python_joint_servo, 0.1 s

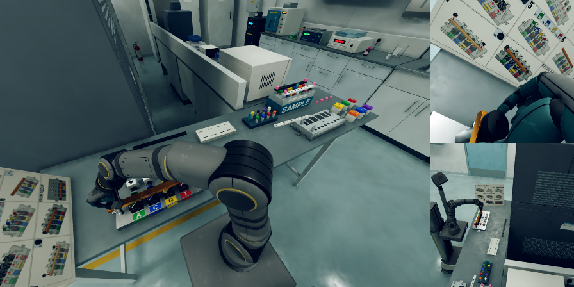R joints -21 4 24 111 25 34 -45, 332 346 104, 1 -1 -100, 31 95 0, 24, tips 13 14 104, 13 65 105, 5 36 62. Torso joints 491. Base. Camera 11 123 585, 62 -31 -72, -45 -89 0
arm.servo_j([-0.362, 0.068, 0.422, 1.940, 0.442, 0.596, -0.781])
arm.gripper.move(0.024)
arm.move_thumb(0.013, 0.014, 0.104)
arm.move_index(0.013, 0.065, 0.105)
arm.move_middle(0.005, 0.036, 0.062)
torso.move(0.491)
base.move(0.000, 0.000, 0.000)

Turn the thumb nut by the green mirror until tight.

arm.servo_j([-0.277, 0.257, 0.455, 1.722, 0.576, 0.951, -1.416])
arm.gripper.move(0.017)
arm.move_thumb(0.012, 0.019, 0.104)
arm.move_index(0.013, 0.060, 0.105)
